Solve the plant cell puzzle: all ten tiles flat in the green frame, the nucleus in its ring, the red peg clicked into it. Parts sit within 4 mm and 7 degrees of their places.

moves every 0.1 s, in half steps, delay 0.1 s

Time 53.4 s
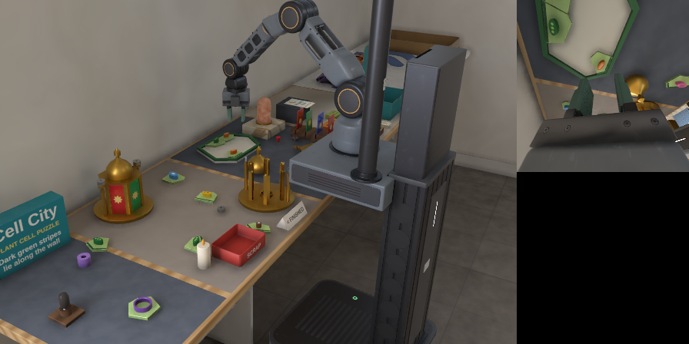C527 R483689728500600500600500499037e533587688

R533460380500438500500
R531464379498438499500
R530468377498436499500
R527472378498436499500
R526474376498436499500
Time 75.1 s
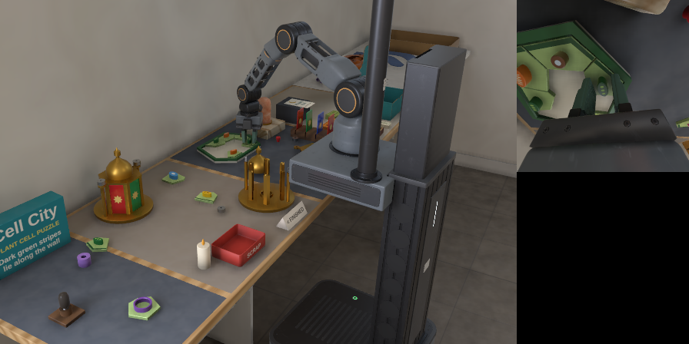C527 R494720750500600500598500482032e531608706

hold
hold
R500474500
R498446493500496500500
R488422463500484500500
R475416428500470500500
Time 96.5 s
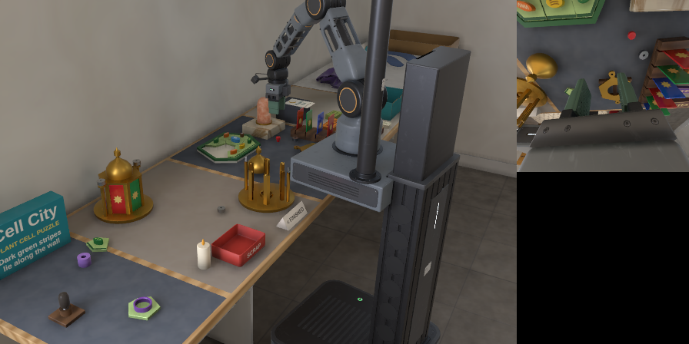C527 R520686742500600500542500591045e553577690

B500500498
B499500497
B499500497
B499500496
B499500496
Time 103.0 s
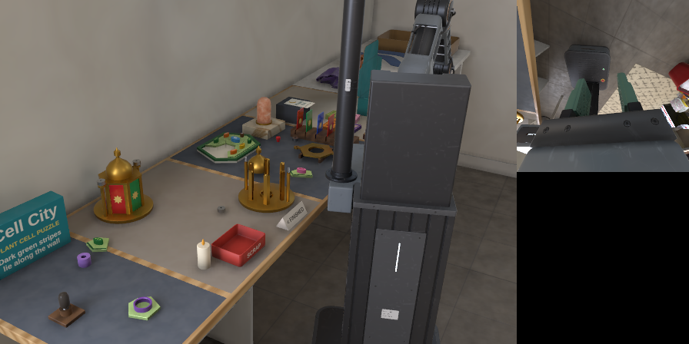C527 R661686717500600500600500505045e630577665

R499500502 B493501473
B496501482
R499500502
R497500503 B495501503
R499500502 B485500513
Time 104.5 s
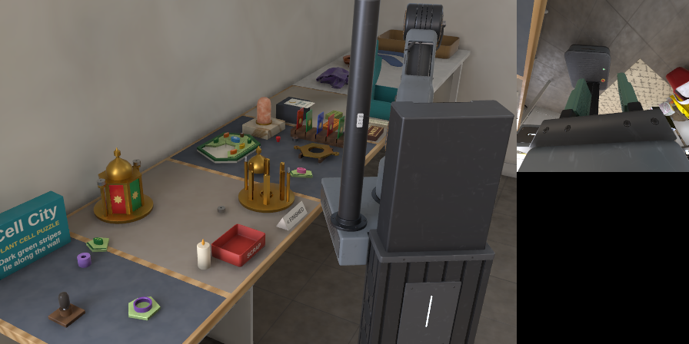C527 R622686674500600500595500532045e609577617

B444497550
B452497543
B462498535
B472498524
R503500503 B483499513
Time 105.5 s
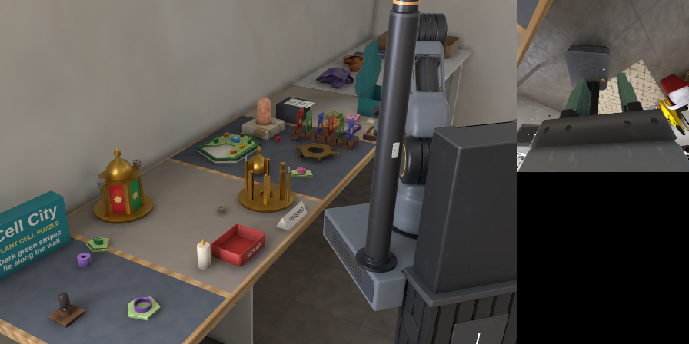C527 R605686648500600500588500548045e601577586

hold
B500500500
B503500503
B512500510
B523500520
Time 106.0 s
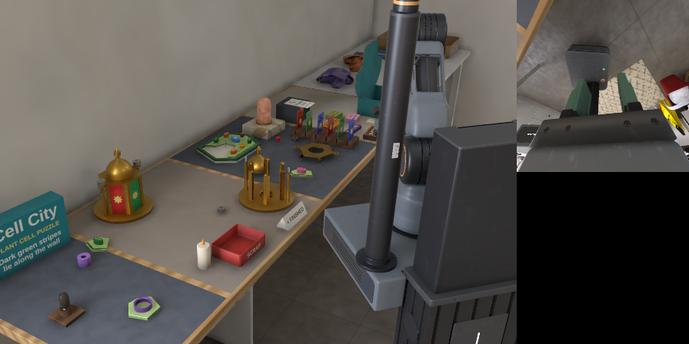C527 R604685648500600500587500548045e601577586

B534501531
B543502541
R497500500 B551503547
B558503550
B563503553
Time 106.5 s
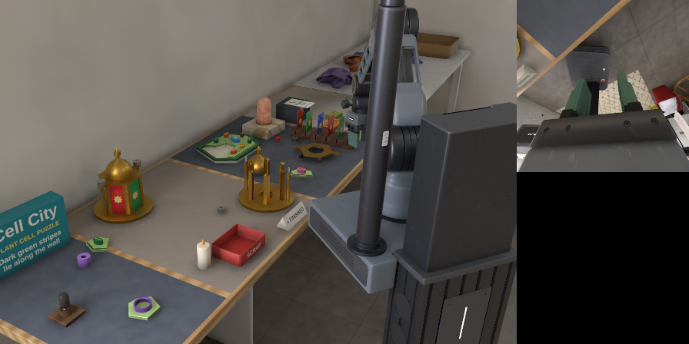C527 R581685668500600500581500559045e588577604

R499500502 B566504556
B568504559
B568504557
B565504553
B561504551
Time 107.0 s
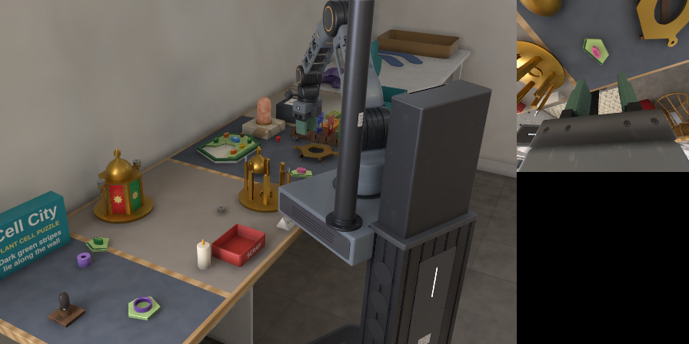C527 R539686694500600500566500575045e560577632

B556503545
B549503538
B540502531
B529502523
B519501513
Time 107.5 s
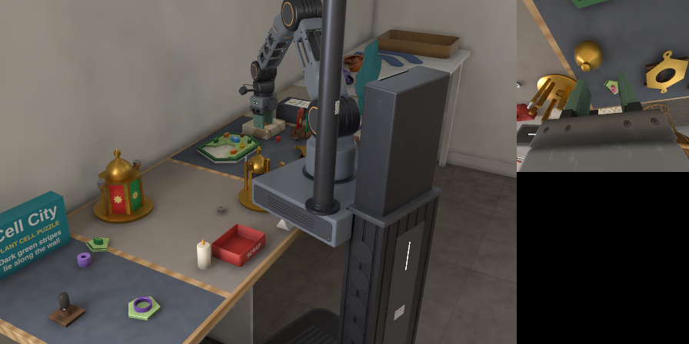C527 R505686707500600500554500584045e533577650

R506500500
hold
hold
R498498499
hold
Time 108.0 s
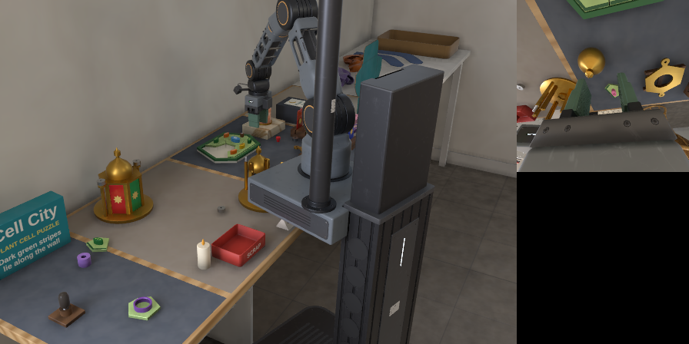C527 R502686709500600500553500585045e529577653

hold
hold
hold
R529500485500498500494
R560500470500496500500
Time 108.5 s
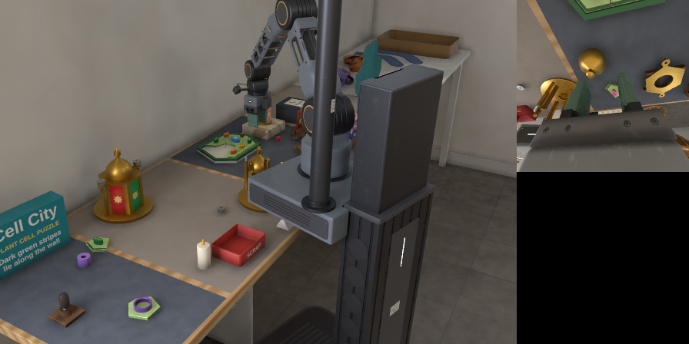C527 R502686709500600500553500585045e529577653

R588510457500494500500
R604528447500492500500
R610544444500490500500
R605552446500492500500
R589558456498494499500
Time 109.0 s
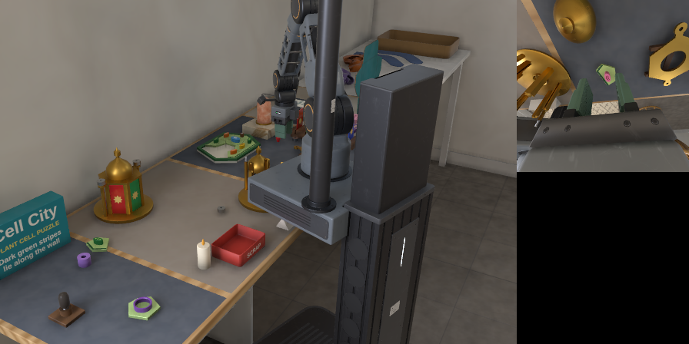C527 R527692696499600500547500588039e538572649

R567560466500494497500
R541554480
R520544489
R507526495500500500500
R501510498
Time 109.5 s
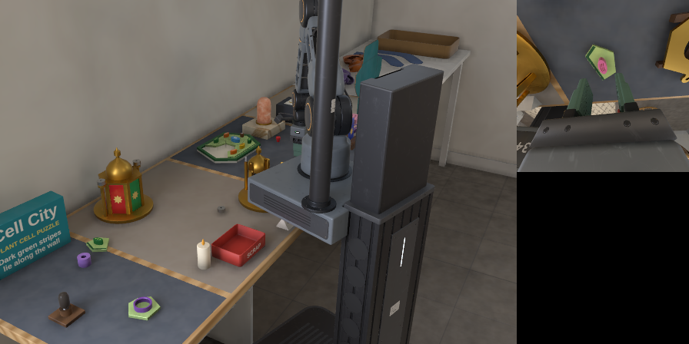C527 R540706689500600500544500590039e544577657

hold
hold
R499524502500492500500
R500550500500484500500
R500564500500488500500
R500560500500494500500
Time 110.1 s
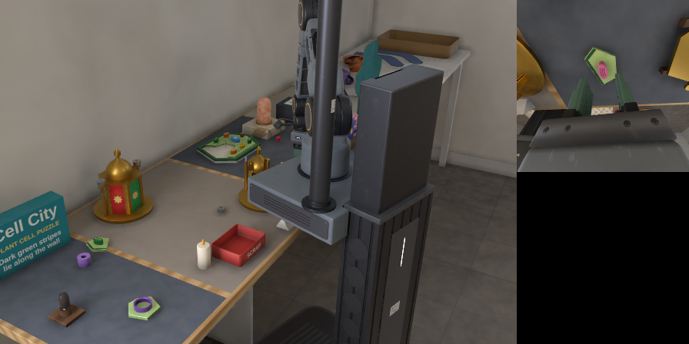C527 R540712689500600500539500592039e543581662

R500544500
R499526502
R500512500
hold
hold
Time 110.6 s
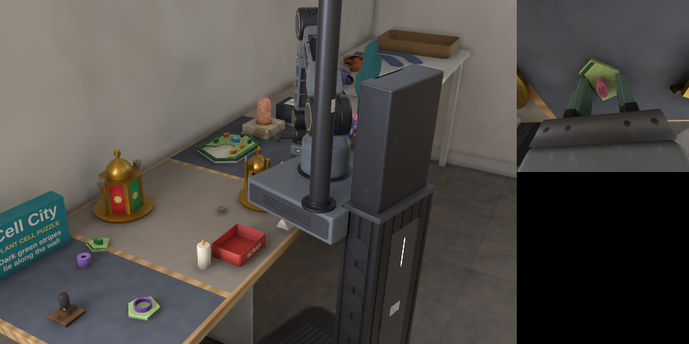C527 R540722689500600500536500593039e542589670

hold
R500500500500500500461
hold
hold
hold
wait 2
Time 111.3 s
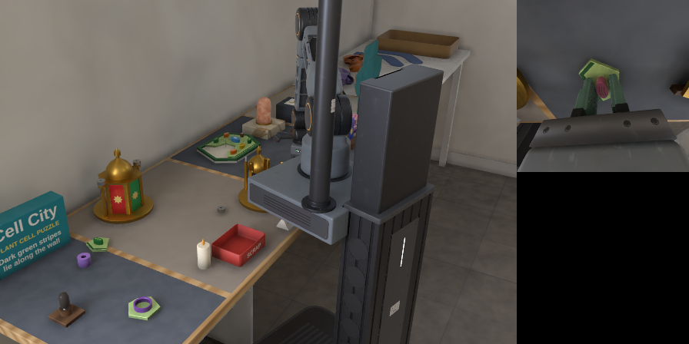C527 R540722689500600500536500593018e542589670

hold
hold
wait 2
R500476500
R499446502
R489412506500502500500
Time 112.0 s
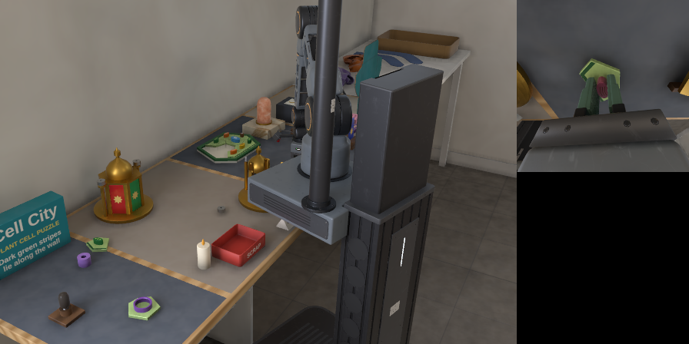C527 R540718689500600500536500593017e542588669

R475392513500506500500
R451394526500514500500
R427408538500520500500
R408430550500526500500
R398452557499530502500
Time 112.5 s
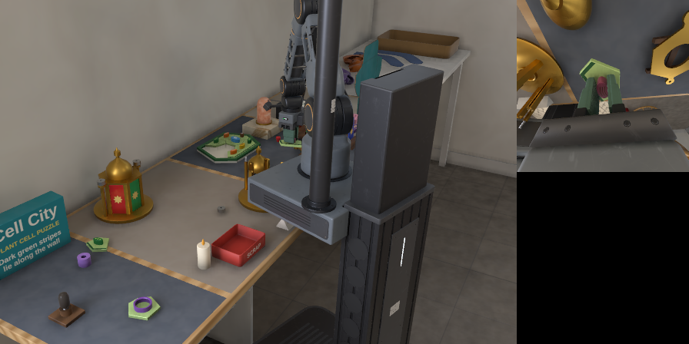C527 R528693696500600500547499588017e540573651

R392474560499530502500
R389488563500530500500
R388500562500532500500
R388508562502532501500
R388518562502532501500
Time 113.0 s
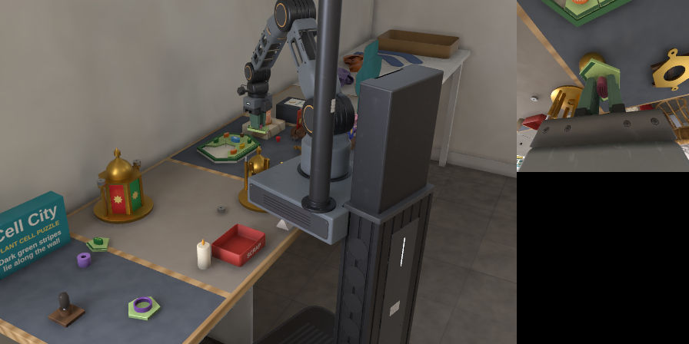C527 R499688712501600500570500571017e528579655

R388526562500532503500
R389534560500530503500
R393540558502530501500
R400548556502528501500
R410554554500526500500
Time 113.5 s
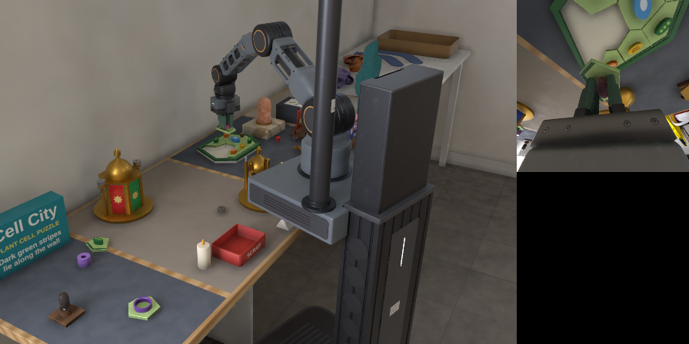C527 R470696728500600500587500549017e512600666

R428564543502522501500
R450570530502514501500
R473566516502508501500
R492556506
R502534501
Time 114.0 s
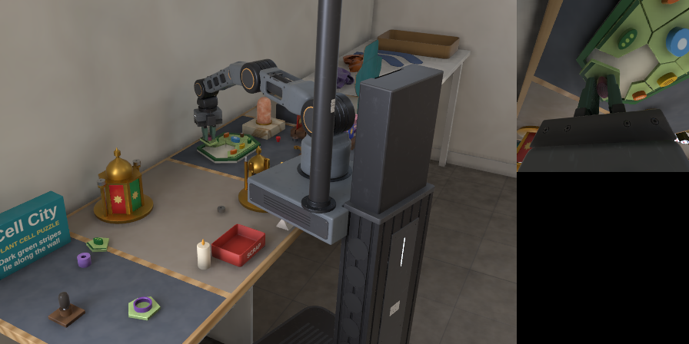C527 R456712736500600500593500536017e503630672

hold
hold
hold
R503504500
R507508498
R507510498
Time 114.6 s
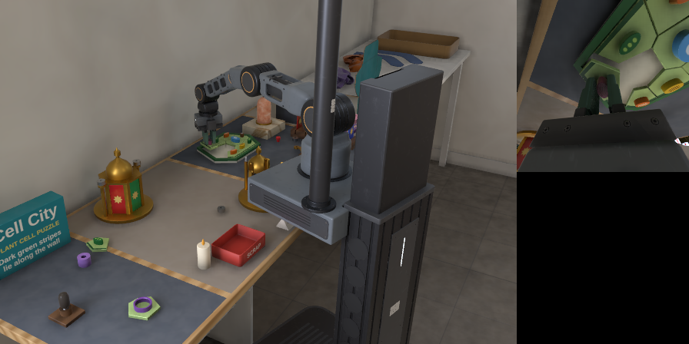C527 R456715736500600500593500536017e503633673

R503510500
R500512500
R500514500
R497510500
R493508502
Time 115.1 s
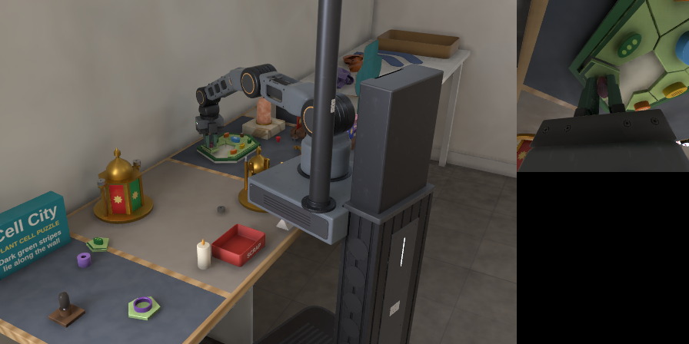C527 R457718736500600500593500536017e503635673

R494508500
R499508502
R500504500
R500502500
hold
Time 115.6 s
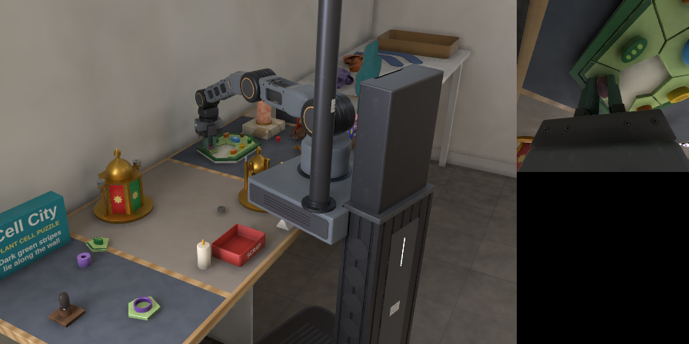C527 R456720736500600500593500536017e503638673

R498500499500498500500
hold
hold
R500500500500500500520
R500498500
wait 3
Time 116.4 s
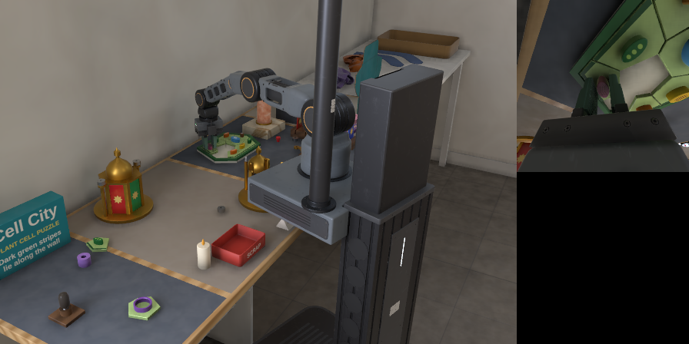C527 R456720736500600500593500536026e503638673

hold
hold
R502500501
hold
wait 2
R500474500500500500528
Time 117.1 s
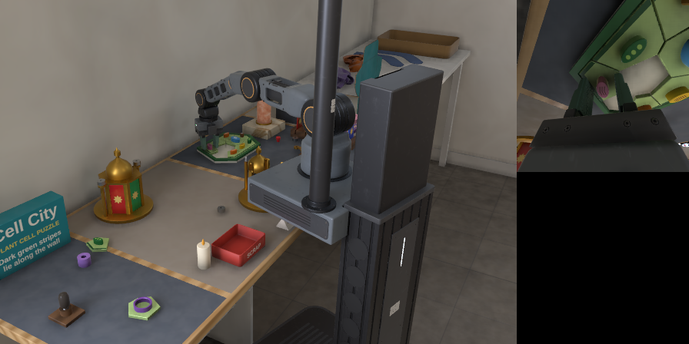C527 R456720736500600500593500536037e503638673

R500446494
R496424468500494500500
R493420435500486500500
R489428403500480500500
R488444380500476500500
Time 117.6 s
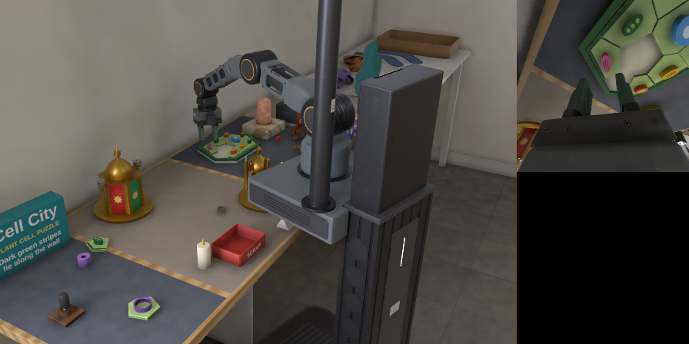C527 R455706730500600500591500541045e503619669

R487460369498472499500
R488470365498472499500
R488478365498472499500
R488482365498472499500
R486486363497472500500
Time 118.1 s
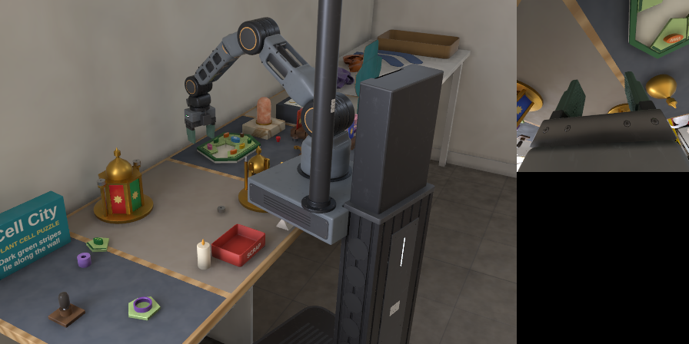C527 R452695696500600501579500561065e502593651

R486488363497472500500
R486492363500472500500
R485494362500470500500
R485496362498470499500
R486496363498472499500
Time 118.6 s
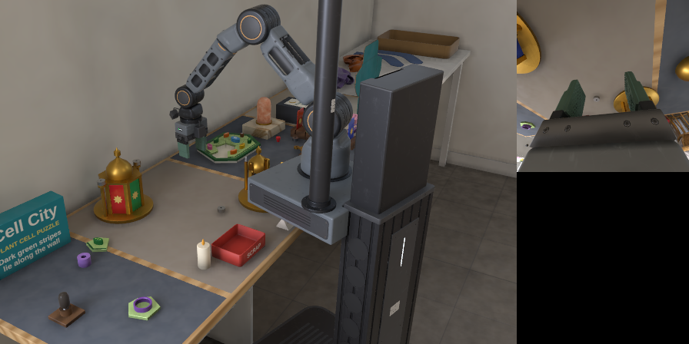C527 R448692659500600501560500580065e502582633

R485498362498472499500
R485500362499472502500
R485502362499472502500
R485502362498472499500
R485504362498472499500
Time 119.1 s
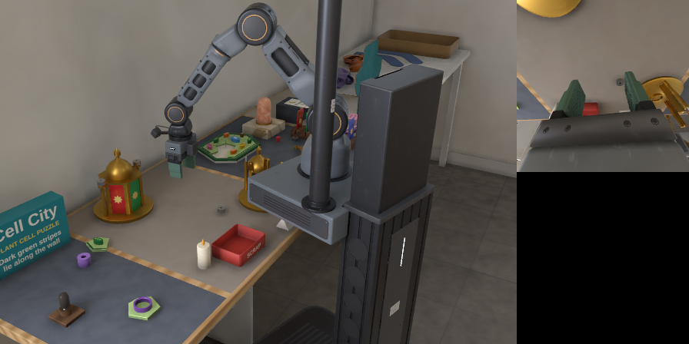C527 R444692623499600501538500593065e501578616

R485506362497470500500
R485506362499470502500
R485506362500472500500
R485508359498472499500
R485510359498472499500
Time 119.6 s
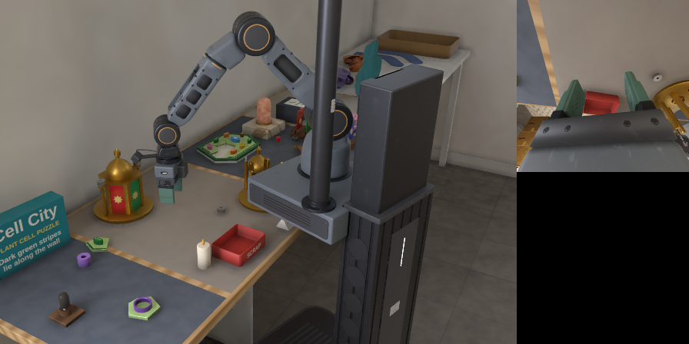C527 R441693587500600501513499599065e498581599

R485512362499472502500
R485514362499470502500
R485516362498470499500
R485518362498472499500
R486522361499472502500
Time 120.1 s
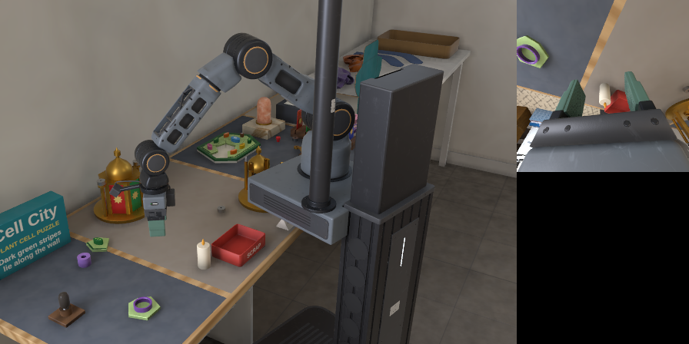C527 R437696551500600500486500599065e495592581

R486524363499472502500
R487526378498474499500
R490530396498478499500
R492532424499484502500
R495532451499490502500
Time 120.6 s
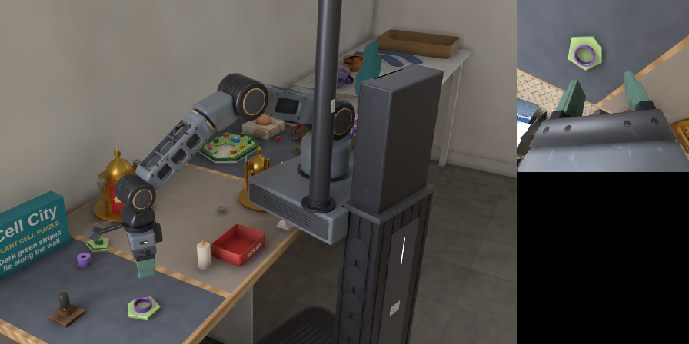C527 R433702518501600500463500593065e492613564

R495522475
hold
hold
R500498500
R500500500
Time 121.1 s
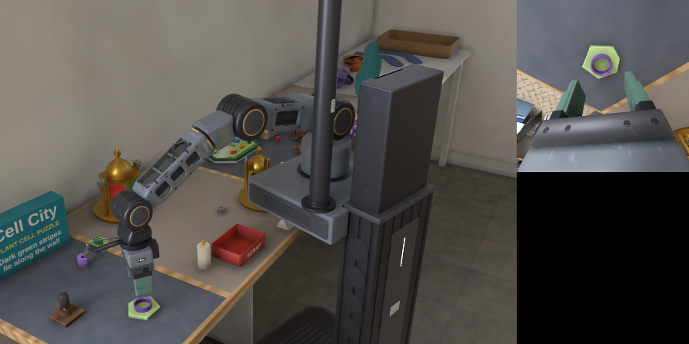C527 R433706511500600500459500591065e492621561

R501520498
R500544497
R498560499
R501560498
R501546498
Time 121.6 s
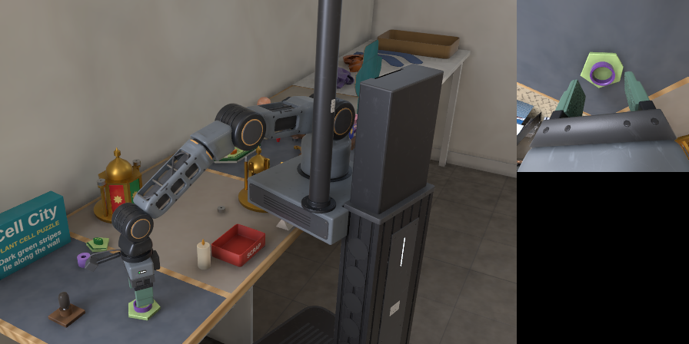C527 R432716510500600500459500591065e491627560

R500530500
R499516502
hold
hold
hold
R502498501500500500460
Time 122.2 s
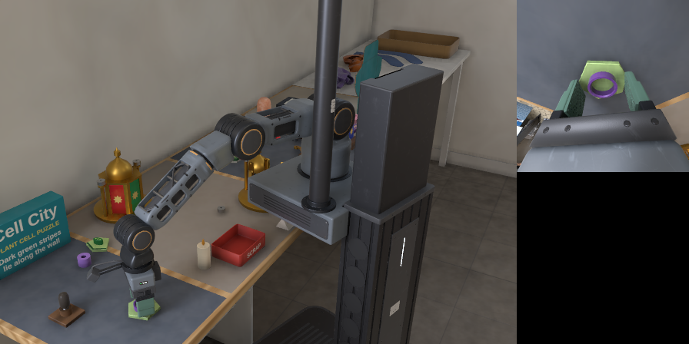C527 R432722510500600500459500591065e490633559

R500500500500500500460
R500500500500500500460
hold
R500498500500500500460
R500498500500500500460
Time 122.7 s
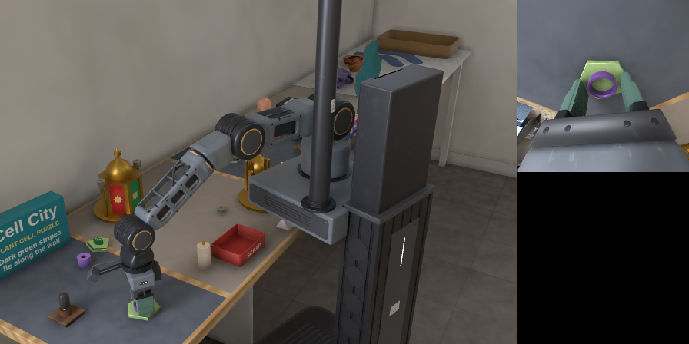C527 R433722510500600500459500591050e490633559

R500500500500500500460
R502500501500500500490
R502500501500500500490
R500500500500500500490
hold
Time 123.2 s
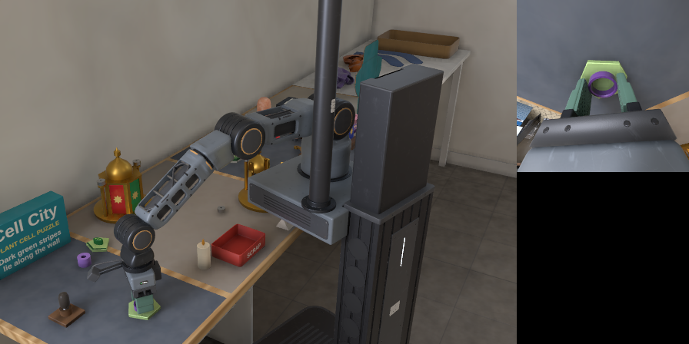C527 R433721510500600500459500591043e490633559

hold
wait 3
R500476500
R500448506500502500500
R504422535500514500500
R510414570500530500500
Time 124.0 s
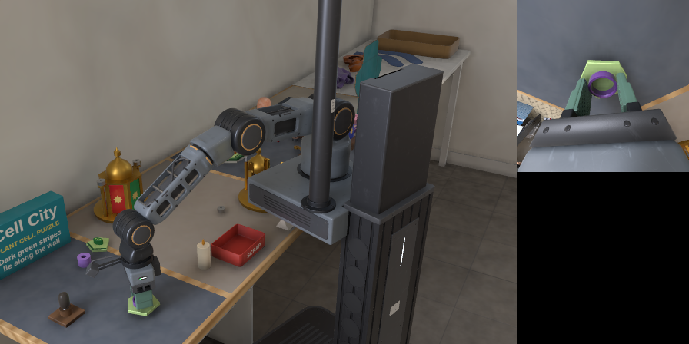C527 R432716511500600500460500592043e491628560

R515424598500542500500
R519444615501550498500
R521460622501554498500
R520468623501554498500
R520474626501554498500
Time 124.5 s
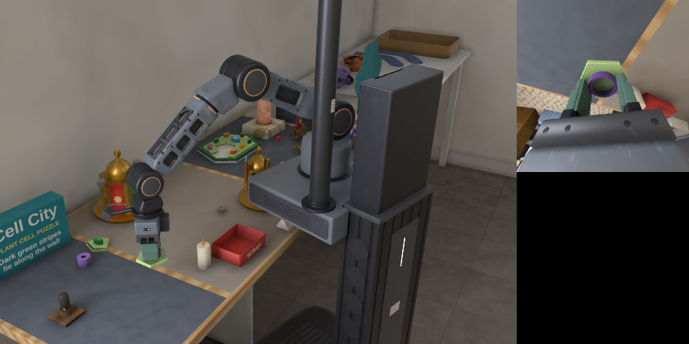C527 R437699536500600499497501600043e494598573

R519480628500556500500
R520484626502556501500
R520486626503556500500
R522486628501556498500
R520488629500556500500
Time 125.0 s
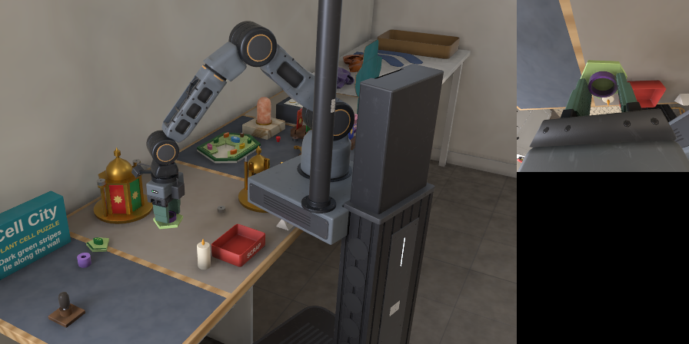C527 R442694569500600500546500589043e499583590

R520492629500556500500
R520494629501556498500
R519494628501556498500
R517496629503556500500
R519496631503556500500
